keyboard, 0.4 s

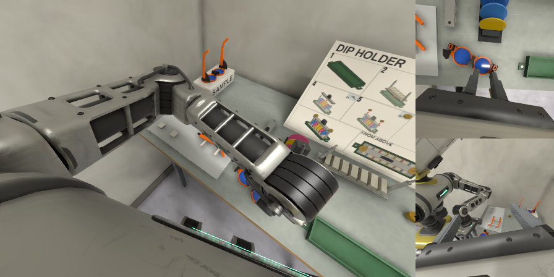R 309 54 120, -92 21 32, 27 -23 93, 110. L 151 381 103, 20 96 21, 69 1 -72, 26. Base. Head 19 54. Camera 461, 0 81 58, 100 0 0

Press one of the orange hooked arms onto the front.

L> a19 r2 w29 i1 q16 j2
